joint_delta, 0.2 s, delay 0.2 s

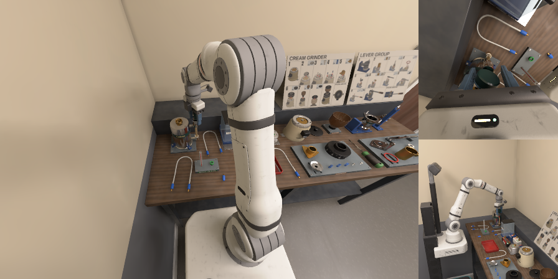R joints -16 21 97 0 60 -107, 567 143 187, 1 1 -100, -84 -54 -1, 57. Torso joints 467. Camera 2 140 656, 66 -8 -75, -12 -99 0

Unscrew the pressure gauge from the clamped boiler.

R500500499500500989500
